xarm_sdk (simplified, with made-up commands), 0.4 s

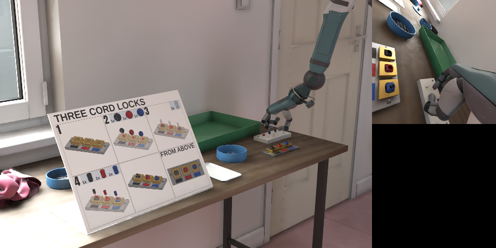R 557 -74 41, 7 -14 -99, 100 0 7, 7, tips 18 31 106, 18 63 108, 7 43 74. Base. Camera 551 1752 563, 18 -95 -27, -98 -18 0
arm.set_servo_cartesian([556.9, -74.2, 41.3, 176.2, 7.8, 89.5])
arm.set_gripper_position(66)
arm.move_thumb(17.7, 30.8, 106.1)
arm.move_index(17.7, 63.2, 107.9)
arm.move_middle(6.6, 43.4, 74.1)
base.move(0.0, 0.0, 0.0)

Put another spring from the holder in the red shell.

arm.set_servo_cartesian([564.9, -93.8, 20.9, 176.2, 7.8, 88.0])
arm.set_gripper_position(67)
arm.move_thumb(17.7, 30.5, 106.1)
arm.move_index(17.6, 63.2, 107.8)
arm.move_middle(6.5, 43.4, 74.3)
